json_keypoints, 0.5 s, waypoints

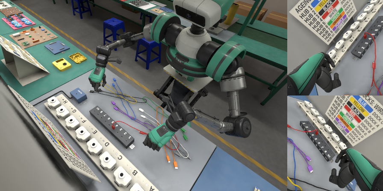R 499 -226 126, -1 0 -100, 88 48 0, 11, tips 18 29 106, 18 65 107, 6 43 74, -10 40 66, -22 39 60. L 486 225 141, 0 0 -100, -98 20 0, 11, tips 18 -29 106, 18 -65 108, 7 -44 74, -10 -40 66, -21 -39 60. Base. Camera 748 404 796, -46 -49 -74, -77 64 6
{"right": {"points": [500.1, -226.6, 245.6, 485.6, -233.4, 125.7, 512.6, -218.6, 125.5], "thumb": [17.6, 28.5, 106.2], "index": [17.8, 65.3, 107.5], "middle": [6.3, 43.3, 73.9], "ring": [-9.8, 40.0, 65.8], "little": [-21.5, 39.3, 59.6]}, "left": {"points": [485.9, 224.3, 261.3, 470.7, 227.8, 141.3, 500.6, 221.7, 141.2], "thumb": [17.6, -28.8, 106.4], "index": [17.6, -65.0, 107.5], "middle": [6.5, -43.7, 74.3], "ring": [-9.8, -40.4, 66.2], "little": [-21.0, -39.2, 59.6]}, "base": [0.0, 0.0, 0.000]}

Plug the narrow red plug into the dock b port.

{"right": {"points": [493.2, -182.5, 240.2, 478.7, -189.4, 120.3, 505.8, -174.4, 120.1], "thumb": [17.7, 28.3, 106.3], "index": [17.8, 65.4, 107.5], "middle": [6.3, 43.3, 74.1], "ring": [-9.8, 40.0, 65.9], "little": [-21.4, 39.3, 59.7]}, "left": {"points": [471.9, 230.2, 262.4, 466.5, 238.8, 141.6, 497.3, 226.2, 144.0], "thumb": [17.6, -26.8, 106.4], "index": [17.7, -67.0, 107.5], "middle": [6.5, -43.7, 74.2], "ring": [-9.9, -40.4, 66.3], "little": [-21.6, -38.9, 59.6]}}
